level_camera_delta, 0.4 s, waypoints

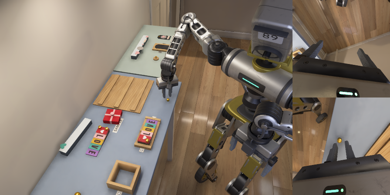R 72 911 984, 0 100 0, -96 0 -27, 24. L 296 684 418, 0 100 0, 59 0 -80, 110. Base. Camera 952, -3 68 73, 100 5 0

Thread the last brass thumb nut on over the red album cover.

R500501501 L497500501500500500500 B482500524
